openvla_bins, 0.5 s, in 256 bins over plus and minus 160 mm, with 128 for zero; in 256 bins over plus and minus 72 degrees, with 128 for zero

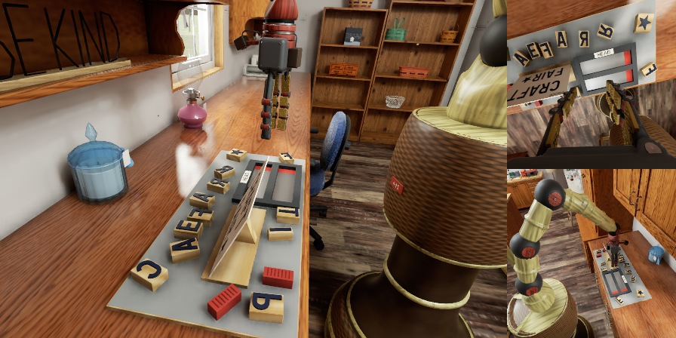R 41 -98 629, -4 89 45, 37 -41 84, 64. Camera 396, 4 -89 -45

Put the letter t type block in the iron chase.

145 174 154 127 162 145 111
